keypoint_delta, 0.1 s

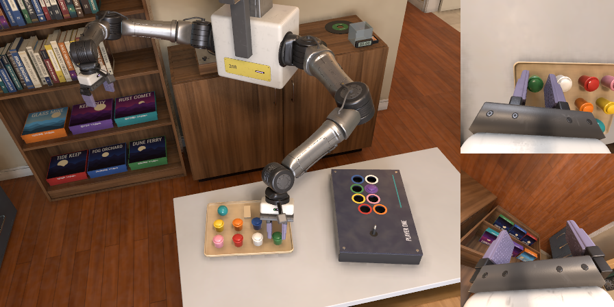R -546 770 1232, 1 100 -2, -43 -2 -90, 94. L 44 979 737, -7 91 -42, -99 0 15, 30. Base. Camera 1860, -6 66 75, 100 10 0

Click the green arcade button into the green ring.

R500500500 L500507500500499500500499500 B500500500
